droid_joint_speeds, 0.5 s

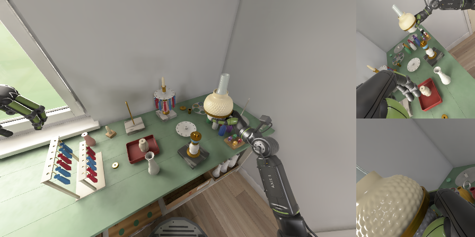R joints 7 23 1 119 -131 41 -112, 529 -173 299, 45 88 -13, 89 -45 0, 72, tips 15 5 124, 24 91 126, 6 93 125, -10 43 56, -22 41 51. L joints 136 93 -95 105 125 -100 -33, 303 398 445, 0 0 -100, -50 87 0, 44, tips 15 -18 125, 24 -76 126, 6 -77 125, -10 -40 66, -22 -40 60. Torso joints 452. Base. Head 1 43. Camera 105 2 667, 73 1 -68, 1 -100 0

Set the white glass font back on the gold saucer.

[-0.03, -0.17, -0.25, 0.16, -0.20, 0.09, 0.03, 0.41, 0.000, 0.000, 0.000, 0.000, 0.000, 0.000, 0.000, 0.000, 0.000, 0.000, 0.000, 0.000, 0.000, 0.000, 0.000, 0.00, 0.00, 0.00, 0.00, 0.00, 0.00, 0.00, 0.54, 0.000, 0.000, 0.000, 0.000, 0.000, 0.000, 0.000, 0.000, 0.000, 0.000, 0.000, 0.000, 0.000, 0.000, 0.000, 0.000, 0.000, 0.000, 0.000, 0.00, 0.00]
